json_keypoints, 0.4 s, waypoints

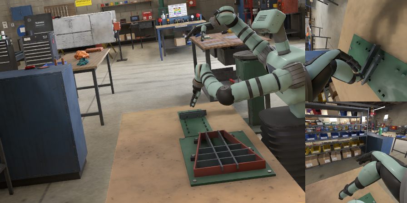R 503 -45 431, 54 51 -67, 75 -66 10, 81, tips 13 -10 103, 18 89 104, 3 90 105. L 545 -77 77, 41 29 -86, -7 95 29, 13, tips 13 -27 105, 18 -52 106, 3 -52 106. Base. Camera 587 1932 646, 8 -96 -25, -99 -5 -13
{"right": {"points": [438.4, -105.8, 511.7, 465.8, -11.7, 426.1, 540.9, -77.8, 436.5], "thumb": [12.6, -10.3, 103.3], "index": [17.8, 89.0, 104.3], "middle": [3.4, 89.6, 105.3]}, "left": {"points": [495.8, -111.9, 180.5, 543.8, -61.0, 81.7, 546.0, -92.2, 72.1], "thumb": [12.7, -26.8, 104.6], "index": [17.6, -52.0, 105.6], "middle": [3.5, -52.1, 105.7]}, "base": [0.0, 0.0, 0.000]}

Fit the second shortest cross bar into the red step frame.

{"right": {"points": [438.2, -105.3, 511.5, 465.6, -11.2, 425.9, 540.7, -77.3, 436.5]}, "left": {"points": [496.5, -128.7, 170.6, 545.4, -78.4, 71.9, 547.6, -109.8, 62.4], "thumb": [12.8, -26.6, 104.0], "index": [17.6, -51.8, 105.8], "middle": [3.8, -52.3, 105.3]}, "base": [0.1, 0.1, 0.000]}
